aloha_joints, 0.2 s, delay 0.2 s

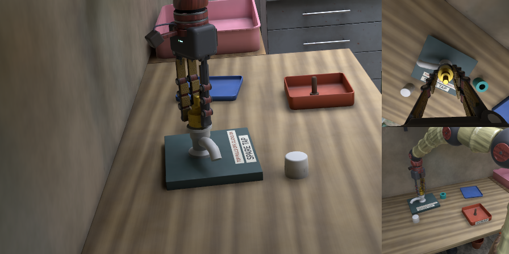R joints -35 58 15 47 0 58 165, 691 462 108, 1 1 -100, 76 -65 1, 38. Torso joints 312. Camera 341 1534 559, 30 -87 -39, -95 -29 -9
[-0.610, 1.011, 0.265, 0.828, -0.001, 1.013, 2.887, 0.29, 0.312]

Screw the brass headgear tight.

[-0.610, 1.027, 0.227, 0.858, 0.002, 1.009, 2.910, 0.37, 0.312]
